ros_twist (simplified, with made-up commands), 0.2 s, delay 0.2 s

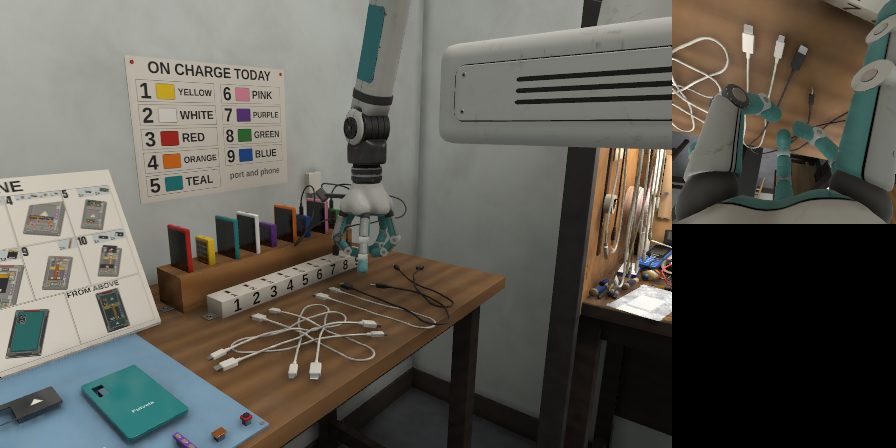R 500 -120 85, 0 0 -100, -60 -80 0, 21, tips 0 -18 132, 113 -36 129, 11 15 133, -11 14 132, -112 -37 130. Base. Camera -31 560 354, 65 -72 -23, -74 -67 -1

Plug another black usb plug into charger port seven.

twist: {linear: {x: 0.004, y: 0.002, z: -0.111}, angular: {x: 0.00, y: 0.00, z: 0.00}}
gripper: {position: 0.021}
thumb: {thumb_x: 0.000, thumb_y: 0.000, thumb_z: 0.000}
index: {index_x: 0.000, index_y: 0.000, index_z: 0.000}
middle: {middle_x: 0.000, middle_y: 0.000, middle_z: 0.000}
ring: {ring_x: 0.000, ring_y: 0.000, ring_z: 0.000}
little: {little_x: 0.000, little_y: 0.000, little_z: 0.000}
cmd_vel: {linear: {x: 0.000, y: 0.000}, angular: {z: 0.00}}
